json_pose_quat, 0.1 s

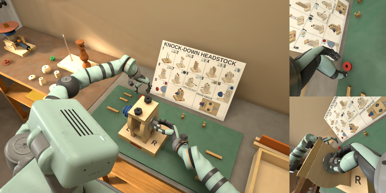R 460 -14 146, -12 99 6, 93 13 -34, 21, tips 13 22 104, 20 55 104, 6 56 105. L 661 178 72, -14 12 -98, -75 63 19, 47, tips 13 -10 104, 20 -69 105, 6 -69 105. Base. Camera -18 -257 908, 58 36 -74, 50 -87 -3
{"right": {"position": [0.460, -0.014, 0.146], "rotation": [0.620, -0.535, -0.426, -0.384], "gripper": 0.021, "thumb": [0.013, 0.022, 0.104], "index": [0.020, 0.055, 0.104], "middle": [0.006, 0.056, 0.105]}, "left": {"position": [0.661, 0.178, 0.072], "rotation": [0.040, 0.419, -0.903, -0.086], "gripper": 0.047, "thumb": [0.013, -0.010, 0.104], "index": [0.020, -0.069, 0.105], "middle": [0.006, -0.069, 0.105]}, "base": [0.000, 0.000, 0.000]}

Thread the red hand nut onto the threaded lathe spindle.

{"right": {"position": [0.460, -0.014, 0.145], "rotation": [0.621, -0.535, -0.426, -0.384], "gripper": 0.005, "thumb": [0.012, 0.038, 0.099], "index": [0.018, 0.048, 0.103], "middle": [0.006, 0.048, 0.102]}, "left": {"position": [0.662, 0.179, 0.069], "index": [0.020, -0.070, 0.105], "middle": [0.005, -0.070, 0.105]}}
